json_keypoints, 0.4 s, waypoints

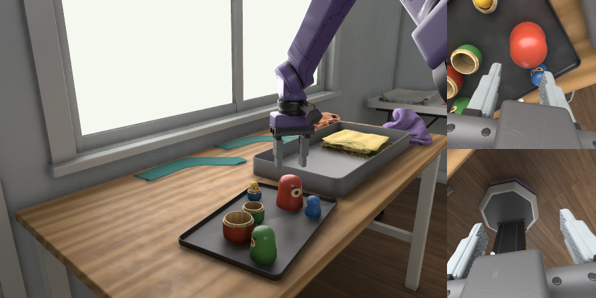R 388 -172 291, 0 0 -100, 0 -100 0, 94. L 541 203 128, 1 0 -100, -17 -98 0, 51. Base. Camera -165 623 418, 90 -32 -30, -34 -94 -2
{"right": {"points": [388.1, -172.3, 410.9, 388.1, -115.2, 290.9, 388.2, -229.2, 290.8]}, "left": {"points": [539.1, 202.8, 247.5, 534.4, 167.8, 127.5, 546.6, 237.5, 127.6]}, "base": [0.0, 0.0, 0.000]}

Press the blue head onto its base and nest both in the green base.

{"right": {"points": [388.2, -172.2, 410.8, 388.2, -115.1, 290.9, 388.4, -229.1, 290.8]}, "left": {"points": [488.4, 168.1, 210.6, 482.7, 132.9, 90.6, 495.0, 202.6, 90.5]}}
